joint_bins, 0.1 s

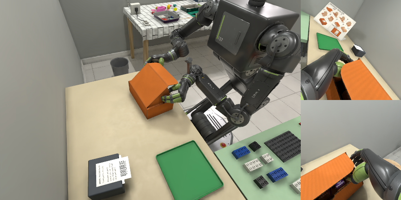R joints 21 42 -58 135 -25 -77 130, 447 -114 892, 65 53 -55, 71 -69 17, 46, tips 16 18 125, 21 83 125, 3 74 126, -12 73 122, -28 76 110. L joints 18 13 -63 115 -59 -105 149, 453 92 891, 95 -11 -29, -13 -99 -6, 0, tips 16 -38 124, 23 -53 124, 7 -52 125, -10 -43 56, -22 -42 51. Torso joints 382. Base. Camera 683 554 1415, -23 -65 -73, -94 33 1

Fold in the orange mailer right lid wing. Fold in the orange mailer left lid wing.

144 143 130 133 171 133 109 255 128 125 128 128 132 128 128 132 128 128 131 128 129 131 127 124 126 132 128 125 132 126 0 128 128 128 128 127 128 128 128 128 128 128 128 128 128 128 128 128 128 128
